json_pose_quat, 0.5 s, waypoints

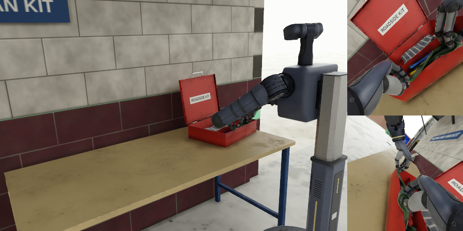R 530 -133 126, 3 39 -92, 6 92 39, 1, tips 16 42 122, 20 58 125, 4 57 125, -12 53 122, -28 55 109. L 491 38 122, 22 2 -97, -97 -10 -22, 0, tips 16 -44 122, 21 -58 125, 4 -56 124, -13 -53 122, -28 -55 109. Base. Camera -775 1375 697, 80 -54 -25, -56 -82 -4
{"right": {"position": [0.530, -0.133, 0.126], "rotation": [0.007, 0.033, 0.980, 0.199], "gripper": 0.001, "thumb": [0.016, 0.042, 0.122], "index": [0.020, 0.058, 0.125], "middle": [0.004, 0.057, 0.125], "ring": [-0.012, 0.053, 0.122], "little": [-0.028, 0.055, 0.109]}, "left": {"position": [0.491, 0.038, 0.122], "rotation": [0.083, -0.736, 0.667, -0.076], "gripper": 0.000, "thumb": [0.016, -0.044, 0.122], "index": [0.021, -0.058, 0.125], "middle": [0.004, -0.056, 0.124], "ring": [-0.013, -0.053, 0.122], "little": [-0.028, -0.055, 0.109]}, "base": [0.000, 0.000, 0.000]}

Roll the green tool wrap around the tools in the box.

{"right": {"gripper": 0.000, "thumb": [0.017, 0.052, 0.119], "index": [0.020, 0.050, 0.122], "middle": [0.004, 0.053, 0.123], "ring": [-0.012, 0.052, 0.122]}, "left": {"position": [0.485, 0.039, 0.121], "rotation": [0.094, -0.738, 0.663, -0.082], "thumb": [0.016, -0.054, 0.118], "index": [0.020, -0.049, 0.122], "middle": [0.004, -0.054, 0.123]}}
